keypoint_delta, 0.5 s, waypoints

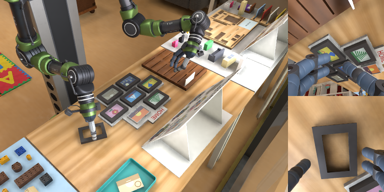R -186 793 599, 0 100 1, -33 -1 94, 81, tips 0 -49 146, 12 49 147, -12 48 147. L 174 708 906, -49 87 -9, 17 0 -99, 19, tips 0 19 145, 12 -17 147, -12 -17 146. Base. Camera 839, 2 71 71, 100 -4 0

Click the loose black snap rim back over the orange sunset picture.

R499527501502501495499501504t500500500i500500500m500500500 L500500500499500505501500496t500500500i500501500m500501500 B500500500
